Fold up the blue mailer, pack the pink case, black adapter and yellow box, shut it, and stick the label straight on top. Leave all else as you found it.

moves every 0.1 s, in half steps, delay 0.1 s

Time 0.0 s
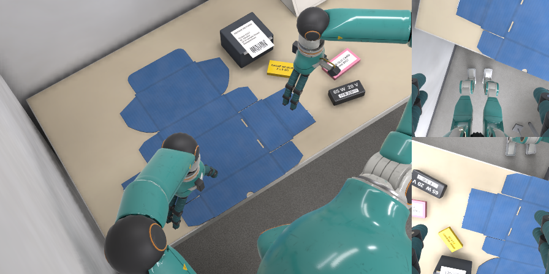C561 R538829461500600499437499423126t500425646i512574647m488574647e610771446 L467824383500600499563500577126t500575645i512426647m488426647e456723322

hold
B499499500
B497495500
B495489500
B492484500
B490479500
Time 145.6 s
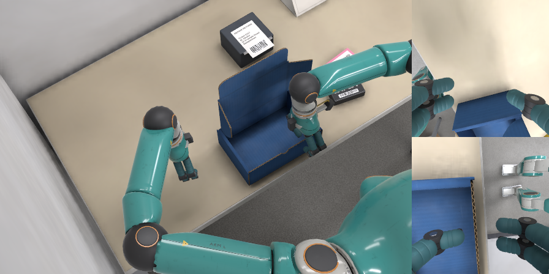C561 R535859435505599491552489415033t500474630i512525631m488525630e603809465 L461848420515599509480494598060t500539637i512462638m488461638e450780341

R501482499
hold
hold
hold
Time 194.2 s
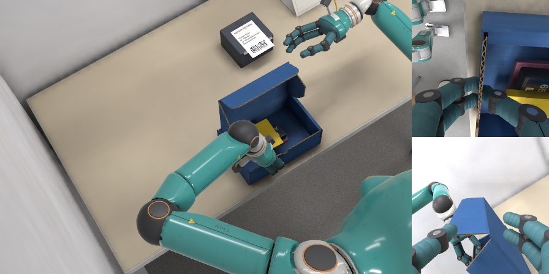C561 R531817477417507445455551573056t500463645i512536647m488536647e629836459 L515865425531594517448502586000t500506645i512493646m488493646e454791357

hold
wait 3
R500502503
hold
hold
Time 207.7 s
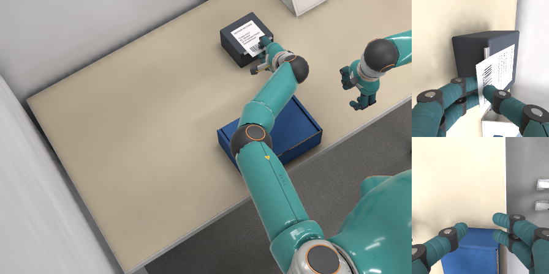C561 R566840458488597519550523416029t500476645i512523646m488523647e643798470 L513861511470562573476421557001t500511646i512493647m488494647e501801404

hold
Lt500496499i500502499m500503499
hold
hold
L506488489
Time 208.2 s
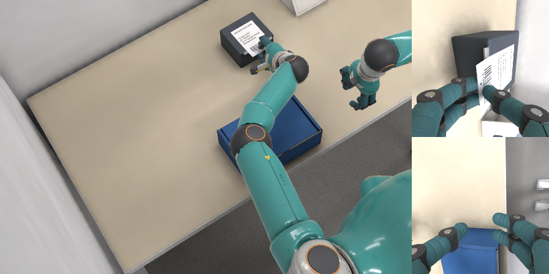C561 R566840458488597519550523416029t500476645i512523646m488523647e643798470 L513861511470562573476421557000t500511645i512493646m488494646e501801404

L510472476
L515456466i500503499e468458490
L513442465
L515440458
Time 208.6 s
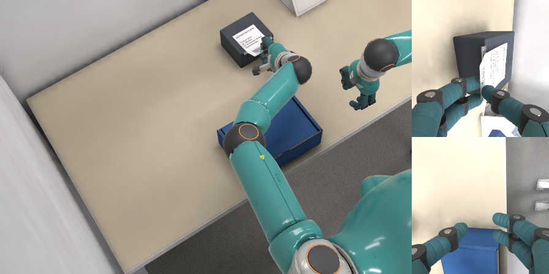C561 R566840458488597519550523416029t500476645i512523646m488523647e643798470 L515857508470562573476421557000t500510645i512494646m488496646e496796403

L515448446
L511454431501500499500
R493500501500498500500 L510460415501498496500
R459504518500488503500 L510466404501498496500e448464461
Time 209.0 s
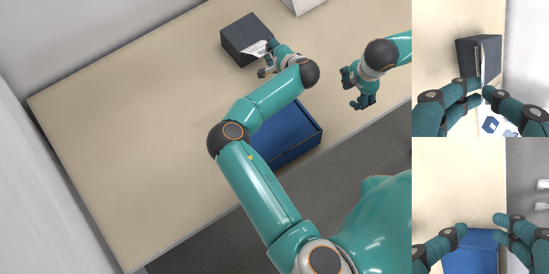C561 R566840458488597519550523416029t500476645i512523646m488523647e643798470 L517845498470561573476421557000t500510645i512495646m488496646e487787398

R420506536498476507500 L508472400501498496500e451466461
R400508544497468508500 L507480395501498496500e451476458
R399510545497468511500 L507488393501498496500e458484460
R399508545498468513500 L508488391501500496500i500501500e462486461
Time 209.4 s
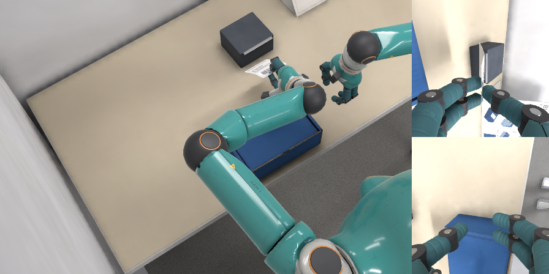C561 R551842464482597515561523425029t500476645i512523646m488523647e634801471 L519838473471561574473421555000t500510645i512495646m488496646e476781390

R409508541500470511500 L510496393501500496500e466494466
R433508529500478508500 L508502388501498496500e472502469
R462500518500488506500 L507500395501498496500e479500473
L505502436500498497500
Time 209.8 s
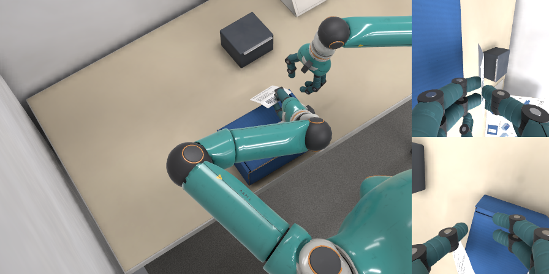C561 R532843472472596509574527438029t500476645i512523646m488523647e622803470 L521836449473560575470421553000t500510645i512494646m488496646e469779382

R499502501 L503504477
R500500500501500501500
hold
R500500500
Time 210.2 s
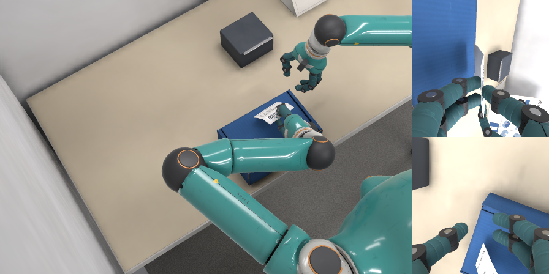C561 R530843473471595508575528440029t500476645i512523646m488523647e621803470 L522836441473560575469421553000t500510645i512494646m488496646e467779380

hold
R489502494500508497500 L500504500499502501500
R472506483502522493500 L499508499499504504500
R455506474503534489500 L497516497497506506500
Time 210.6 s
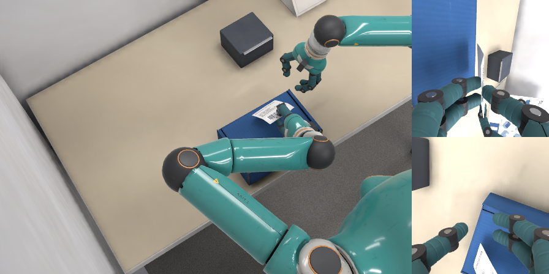C561 R530844473472595509574528438029t500476645i512523646m488523647e620803470 L522836441473561575469421553000t500510645i512494646m488496646e467779380

R452506471503536489500 L500522497
R454508473503534489500 L500532497499502501500
R458510474502532490500 L501542496497502500500
R464512477502524493500 L504546496496502499500e503526506
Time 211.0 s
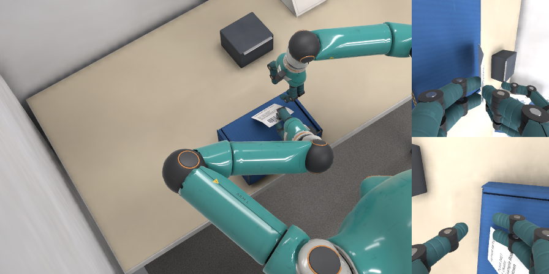C561 R520845467483597517558524422029t500476645i512523646m488523647e604801467 L521841440474561575473421555000t500510645i512494646m488496646e467782380

R472518480 L506544492494500497500e504522507
R479522484 L506538489494500497500
R483524486500500500500 L507534490494500497500
R485526487 L506524492
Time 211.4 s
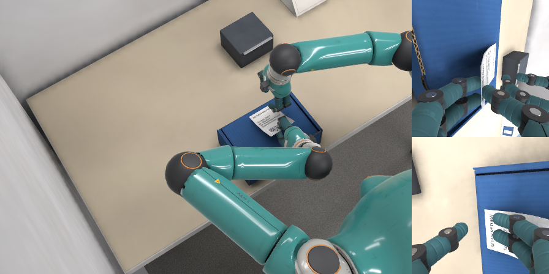C561 R514848463488597519550523416029t500476645i512523646m488523647e595802463 L522849439475564573472423558000t500510645i512494646m488496646e468788381

R489530491 L503514494499500499500
R494528497 L500506497
R499522499 L500502500
R500516500
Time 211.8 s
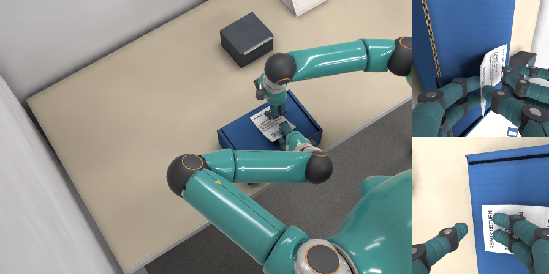C561 R511855461488597519550523416029t500476645i512523646m488523647e593805461 L523854438476566571471425559000t500510645i512494646m488495646e468791382

R500512500 L500500500
R500510500
Ri500501501
Rm500502501
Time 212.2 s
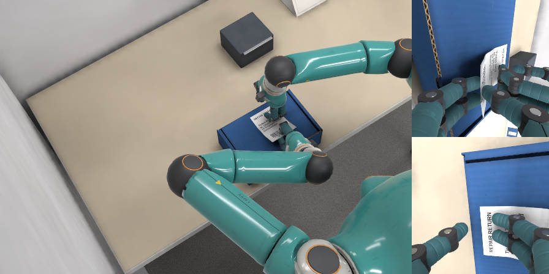C561 R511856461488597519550523416028t500476645i512522646m488522646e593806461 L523854437476566571471425559000t500510645i512494646m488495646e468791382

hold
Ri500503502m500503501
R500510503 L500496500t500498499i500501500m500501500
Rm500504502 L500492500t500499500i500501500m500501500
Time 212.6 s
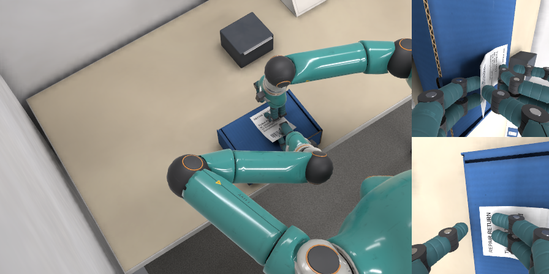C561 R511856460488597519550522416028t500476645i512521646m488521646e593806461 L524854437476566571471425559000t500510645i512494646m488495646e468791382

R500512503i500504502 L499492501t500502500i500498500m500499500
Lt500503500i500497500m500497500
Rm500505502 Lt500504500i500496500m500496500
Ri500505502 Lt500506500i500492500m500490499
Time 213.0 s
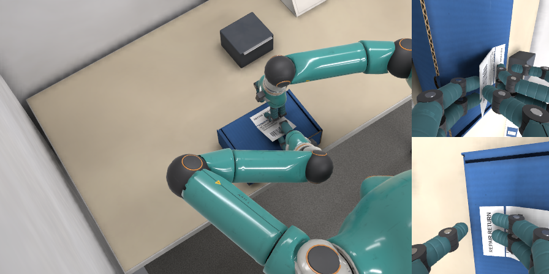C561 R511856460488597519550522416028t500476645i512521646m488521646e593806461 L523853438476566571471425559001t500511645i512492647m488494647e468790382

Ri500505503 L501498499t500504500m500489499
Rm500506502 L504498493m500490499
Ri500505503 L509498486494500497500t500501500i500498500m500493499
L510498482486502491500
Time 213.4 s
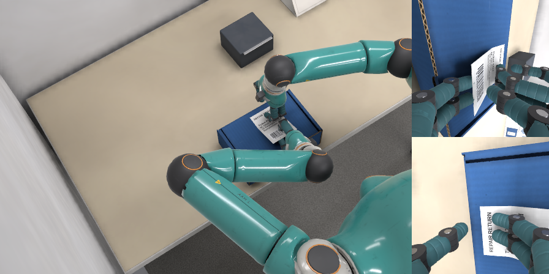C561 R511856461488598519550522416029t500476645i512522646m488522646e593806461 L523853438475565572471425559015t500516645i512484647m488484647e468790382

Ri500504502m500505502 L510498482478502486500i500500499e492474489
Ri500505502 L507496487472500483500m500501500e489466486
L509498489472500483500e492472486
L512496483476500484500m500503500e492478489
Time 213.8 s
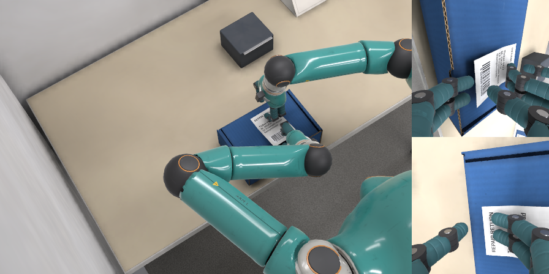C561 R511856460488597519550522416029t500476645i512521647m488523647e592806461 L525853434480575563466434567018t500517645i512484647m488480646e467786380

Ri500507502 L510496482483500488500m500502500
hold
hold
L500500503
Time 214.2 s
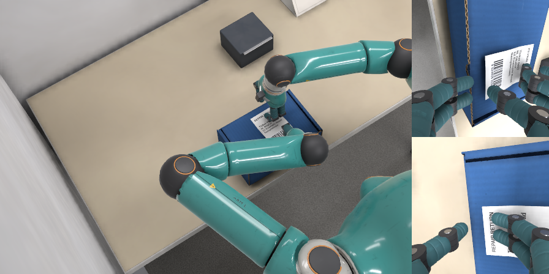C561 R511856460488597519550522416029t500476645i512522647m488523647e592806461 L528852430488585551461449576016t500517645i512484646m488483646e465783378

Ri500508501m500504501
hold
hold
L497502503
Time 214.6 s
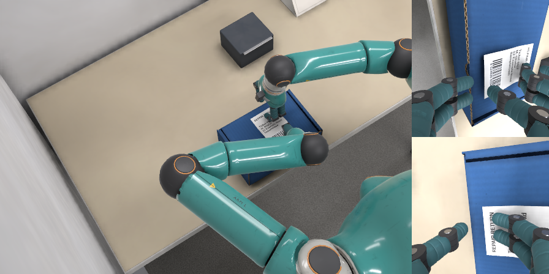C561 R511856461488597519550522416030t500476645i512522646m488524646e593806461 L528852431488585551461449576016t500517645i512484646m488484646e465783378

hold
Ri500508502m500503502
hold
hold
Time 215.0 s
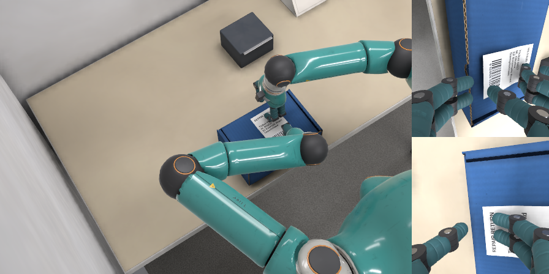C561 R511856461488597519550522416030t500476645i512523646m488524646e593806461 L527852431488585551461449576016t500517645i512484646m488484646e465783378

L452494505489502483500
R501512501501502499500m500503502 L405488509479502464500
L384482510479502456500
L391484511482504459500
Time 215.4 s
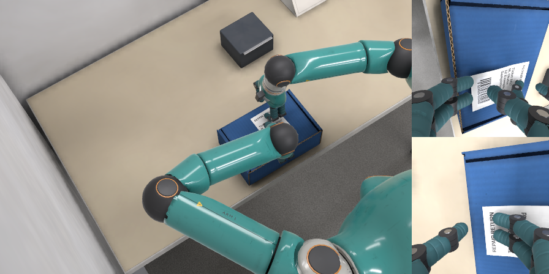C561 R511856460488597519550522416030t500476645i512523646m488524647e592806461 L515851432503591542454464581016t500517645i512484646m488484646e458781365

Rm500502502 L409490519488502467500
Ri500507502 L433504523490502479500e493506476
L456518526494502489500e500510503
L473524529
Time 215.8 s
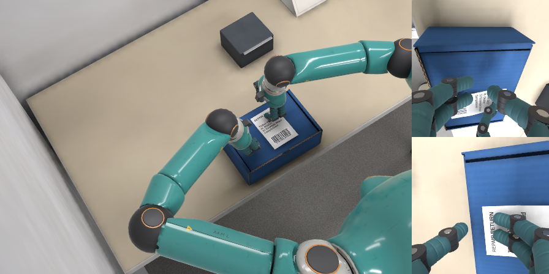C561 R511856460488597519550523416031t500476645i512524647m488523647e592806461 L498850436523591534450481584016t500517645i512484646m488484646e452780350

Rm500502501 L486526525
R504514499i500506502 L488518520
R511514486 L494518511
R519514473m500503501 L497520503
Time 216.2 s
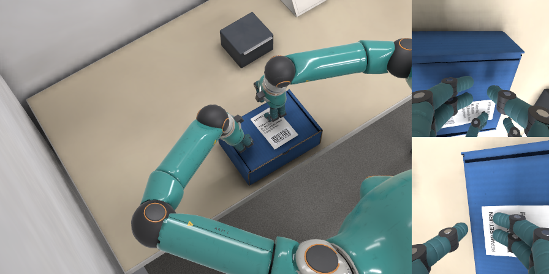C561 R511856460488597519550523416029t500476645i512523647m488522647e592806461 L495854441524591533450482585016t500517645i512484646m488484646e453783353

R523514466i500508502m500505501 L500516500
R523514464i500509502m500506501 L499516499i500500501
R523514464i500510502 L497516500i500499502
R523514464m500508501 Li500498503
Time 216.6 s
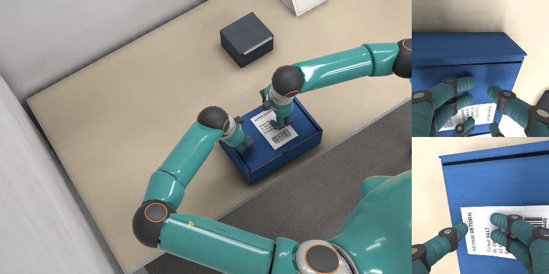C561 R516856453488597520549524416026t500476645i512520646m488520646e595807462 L495856441524591534450482585015t500517645i512486644m488484646e453784354

R522512465i500512503
R520512466i500512503m500509502
R516512468i500513503 Li500496504
R509512469m500508502
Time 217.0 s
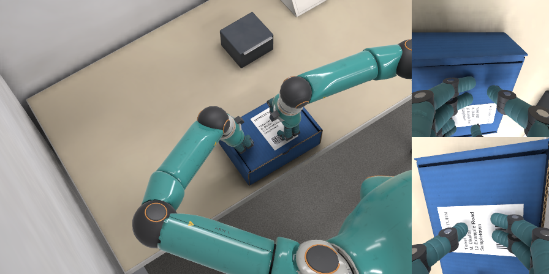C561 R520857446488597520549524416028t500476645i512520646m488522646e597809462 L495856441524591533450482585015t500517645i512486645m488484646e453784354

R493512470i500513503 Li500495504
R478512477i500513503m500508502 Li500494504
R469512488i500513503
R467512501m500507502 Li500493504
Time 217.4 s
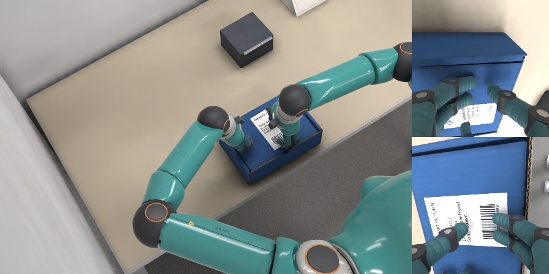C561 R518857441489597520550523416030t500476645i512523646m488524646e594809461 L495856441524591533450482585015t500517645i512487645m488484646e453784354

R472512517m500506502 Li500492504
R474514531m500504502 L497516503
R474514539i500505502m500501501 Li500491504
R475516544i500500502m500499501 Li500490504
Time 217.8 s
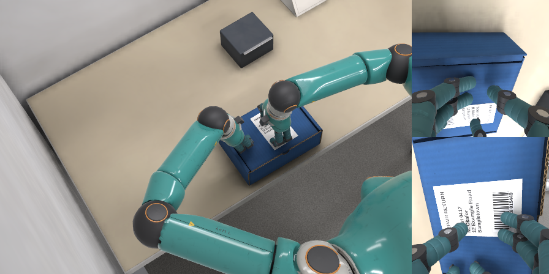C561 R513856444489598519550521416039t500476645i512534647m488530648e590808459 L495856441524591534450482584015t500517645i512487646m488484646e453784354

R477518545i500494502m500496500 Li500490505
R477518545i500490501m500495499 Li500489505
R477518548i500486501m500495498
R475518549i500478499 Li500488504
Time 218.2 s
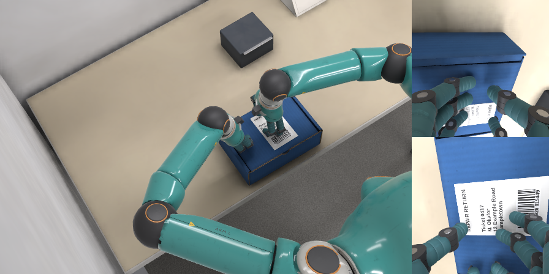C561 R509855450490598517550520416041t500476645i512543648m488526648e587806458 L495855441523591534450481584015t500517645i512487646m488484646e453784354

R481502538i500478498
R490482524i500483498m500499500 L499514501i500488504
R494462511i500493499 L499494499
R497460503i500502500 L499472499i500489504
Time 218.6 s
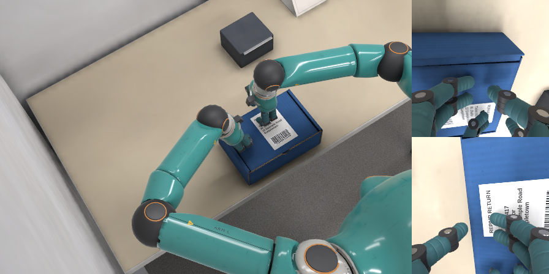C561 R506853457489598519550522416027t500476645i512518646m488523647e586804457 L494855441524591533450482585016t500517645i512484647m488484646e453784354

R500474500i500505500 L501464499
Ri500505500 L503470500i500504498
R500502500 L501488499i500508497
Li500508497
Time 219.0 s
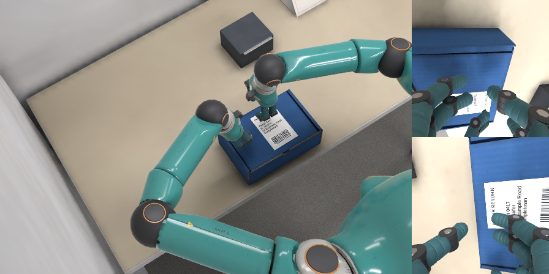C561 R506848457488597520550523416029t500476645i512522646m488523647e586801458 L494849441524591534450482585019t500517645i512477649m488484646e453781353

hold
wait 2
Li500501500
R500506500
L501506499
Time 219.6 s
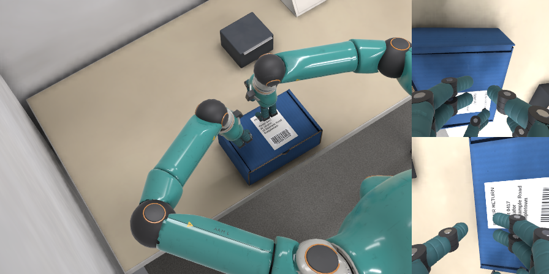C561 R505848457488597520550523416030t500476645i512523647m488523647e586801458 L494849441524591534450482585016t500517645i512483647m488484646e453781353

hold
hold
hold
R544490505t500491500i500508500m500508500 L490470493t500509500i500491500m500492500
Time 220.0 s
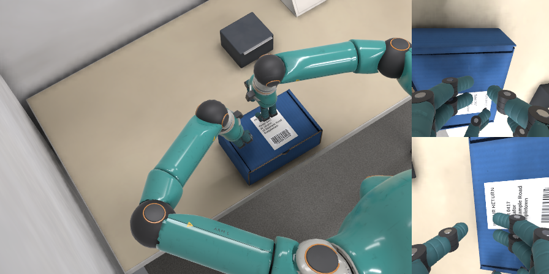C561 R505849457489597520550523416030t500476645i512523647m488523647e586801458 L494849441524591534450482585016t500517645i512484647m488484646e453781353

R589476511t500483500i500517500m500517500 L483440486t500517500i500483500m500483500
R609470514t500477500i500523500m500524500 L480426483t500524500i500476500m500476500
R610472513i500518500 L480432483t500524500i500475500m500475500
R606472511e597482534 L483450488
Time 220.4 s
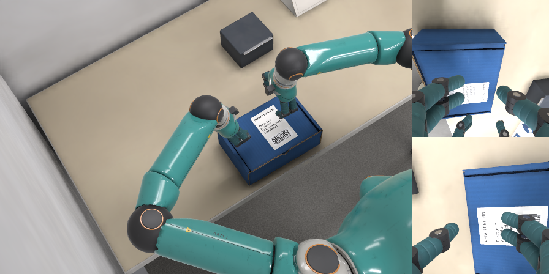C561 R520844459488597520549523416060t500461646i512537647m488538647e600801465 L491839438524591534450482584046t500533646i512469647m488469646e452777348

R605472513e600468528 L489472494499500499500i500491499
R592476511e587472518 L497490497
R573480509
R541490505
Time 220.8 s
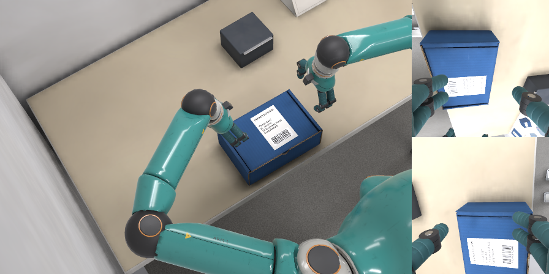C561 R542838461488597520549523416079t500452645i512547647m488548647e620796471 L489831436524591533450482585079t500548646i512453647m488452646e452774345

R513498502
hold
hold
L500500500
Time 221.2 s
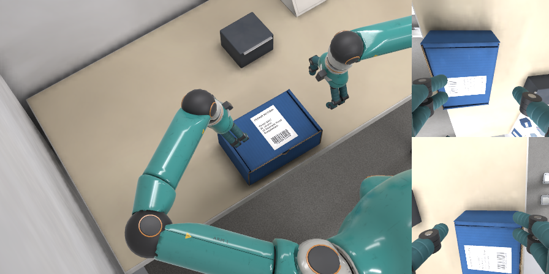C561 R547837462488597520550523416079t500451645i512548647m488548647e625795471 L489831436524591533450483585079t500549646i512452646m488452646e452774345

hold
L500498500
R499498501 L499498501
hold
R500500500 L500500500
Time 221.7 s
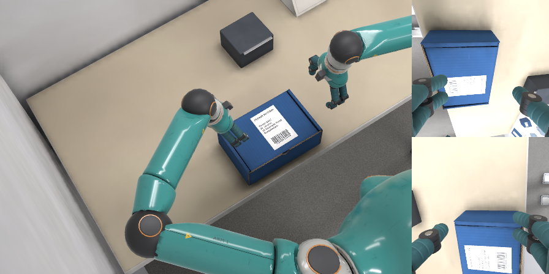C561 R547837462489597520550523416079t500451645i512548647m488548647e625795471 L489831436524591533450483585079t500549646i512452646m488452646e452774345

hold
hold
hold
hold
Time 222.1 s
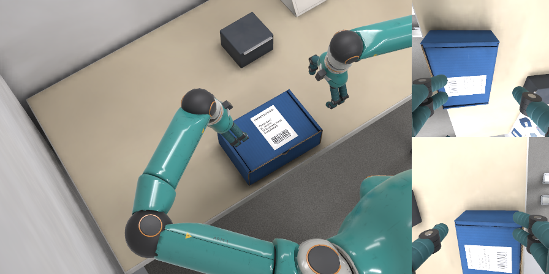C561 R547837462488597520550523416079t500451645i512548647m488548647e625795471 L489831436524591533450483585079t500549646i512452646m488452646e452774345

hold
hold
hold
hold
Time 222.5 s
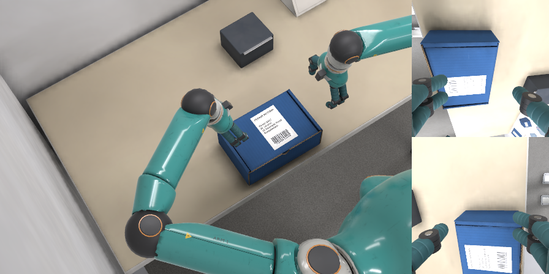C561 R547837462488597520550523416079t500451645i512548647m488548647e625795471 L489831436524591533450483585079t500549646i512452646m488452646e452774345

done
